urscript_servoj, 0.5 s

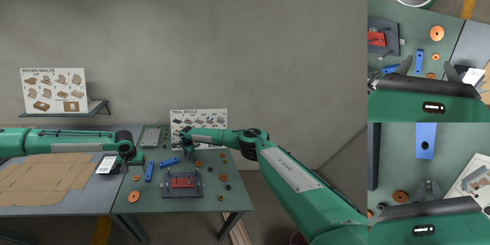R joints 78 5 -110 53 -88 66 -76, 701 -26 20, 0 -1 -100, 81 58 -1, 17. L joints 99 50 -118 117 85 -69 67, 501 240 154, 0 0 -100, -1 100 0, 84. Torso joints 711. Base. Camera 144 1 717, 81 -1 -59, -1 -100 0
servoj([1.3616, 0.0925, -1.9205, 0.9253, -1.5300, 1.1558, -1.3291]) # right
rq_move(216) # right
servoj([1.7237, 0.8687, -2.0621, 2.0339, 1.4859, -1.1967, 1.1657]) # left
rq_move(61) # left
set_torso([0.711])
set_base([0.000, 0.000, 0.0000])

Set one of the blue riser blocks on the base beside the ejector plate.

servoj([1.4410, 0.1399, -1.9059, 1.0587, -1.5204, 1.2046, -1.2593]) # right
rq_move(255) # right
servoj([1.6471, 0.7599, -2.0703, 1.8687, 1.4859, -1.1313, 1.1224]) # left
rq_move(149) # left
set_torso([0.713])
set_base([0.000, 0.000, 0.0002])
